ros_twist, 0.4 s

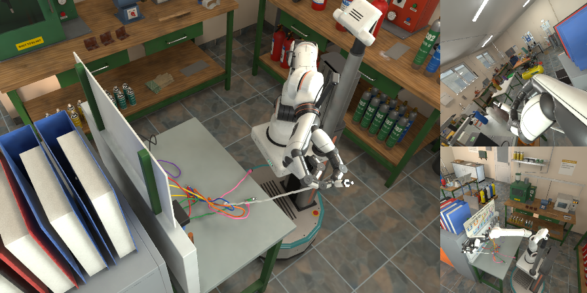R 401 646 729, -20 93 -30, 98 21 0, 0, tips 24 58 155, 26 77 156, 10 64 89, -15 61 80, -31 60 72. Base. Camera 831 953 1409, -26 -58 -77, -92 39 1

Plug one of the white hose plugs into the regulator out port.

twist: {linear: {x: -0.041, y: 0.073, z: -0.019}, angular: {x: 0.00, y: 0.00, z: 0.02}}
gripper: {position: 0.000}
thumb: {thumb_x: 0.000, thumb_y: 0.000, thumb_z: 0.000}
index: {index_x: 0.000, index_y: 0.000, index_z: 0.000}
middle: {middle_x: 0.000, middle_y: 0.000, middle_z: 0.000}
ring: {ring_x: 0.000, ring_y: 0.000, ring_z: 0.000}
little: {little_x: 0.000, little_y: 0.000, little_z: 0.000}
cmd_vel: {linear: {x: 0.000, y: 0.000}, angular: {z: 0.000}}
